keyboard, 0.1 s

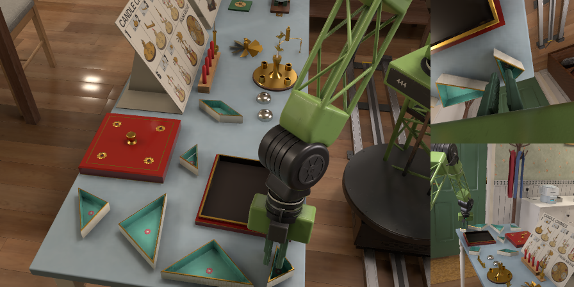R 105 749 448, -8 96 -26, 95 0 -30, 14. Base. Camera 1574, 0 69 72, 100 1 0

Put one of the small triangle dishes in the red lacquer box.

> f1
